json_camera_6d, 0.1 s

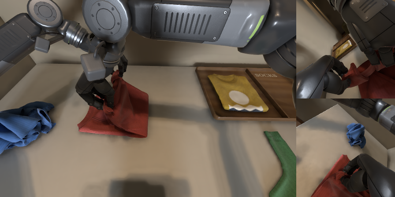R -110 17 348, 23 63 74, -97 15 18, 0, tips 16 42 123, 21 58 125, 4 57 125, -13 52 122, -27 54 109. L -107 -88 440, 23 63 74, -97 15 18, 3, tips 16 -40 123, 22 -59 125, 4 -58 125, -12 -53 122, -27 -54 109. Base. Head 0 36. Camera 1211, 2 -65 -76
{"right": {"position": [-0.110, 0.017, 0.348], "rotation": [0.001, 0.757, -0.653, -0.972, 0.154, 0.176], "gripper": 0.000, "thumb": [0.016, 0.042, 0.123], "index": [0.021, 0.058, 0.125], "middle": [0.004, 0.057, 0.125], "ring": [-0.013, 0.052, 0.122], "little": [-0.027, 0.054, 0.109]}, "left": {"position": [-0.107, -0.088, 0.440], "rotation": [0.002, 0.760, -0.650, -0.972, 0.154, 0.177], "gripper": 0.003, "thumb": [0.016, -0.040, 0.123], "index": [0.022, -0.059, 0.125], "middle": [0.004, -0.058, 0.125], "ring": [-0.012, -0.053, 0.122], "little": [-0.027, -0.054, 0.109]}, "base": [0.000, 0.000, 0.000], "head": [-0.002, 0.621]}

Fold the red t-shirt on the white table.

{"right": {"position": [-0.128, 0.027, 0.359], "rotation": [0.001, 0.763, -0.647, -0.963, 0.175, 0.204], "gripper": 0.000, "thumb": [0.018, 0.056, 0.116], "index": [0.021, 0.047, 0.121], "middle": [0.005, 0.053, 0.123], "ring": [-0.013, 0.053, 0.122], "little": [-0.027, 0.055, 0.109]}, "left": {"position": [-0.126, -0.079, 0.451], "rotation": [0.002, 0.760, -0.650, -0.960, 0.182, 0.210], "gripper": 0.000, "thumb": [0.017, -0.055, 0.117], "index": [0.021, -0.047, 0.121], "middle": [0.004, -0.053, 0.123], "ring": [-0.012, -0.052, 0.122], "little": [-0.027, -0.054, 0.109]}, "base": [0.000, 0.000, 0.000], "head": [-0.003, 0.621]}
